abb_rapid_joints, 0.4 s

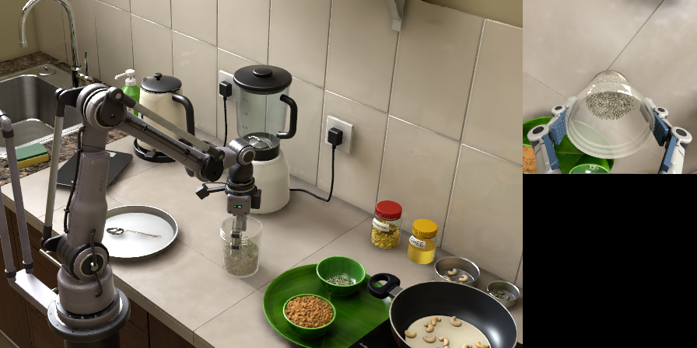R joints 10 12 131 0 90 42, 377 -65 79, 0 1 -100, 79 62 0, 93. Camera -657 -1071 1110, 64 58 -51, 69 -73 3
MoveAbsJ [10.0,12.3,131.0,0.3,90.3,41.9], vmax, fine, tool0;
g_MoveTo 92.9;

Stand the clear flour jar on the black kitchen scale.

MoveAbsJ [7.5,7.0,122.6,0.3,90.3,44.4], vmax, fine, tool0;
g_MoveTo 84.0;
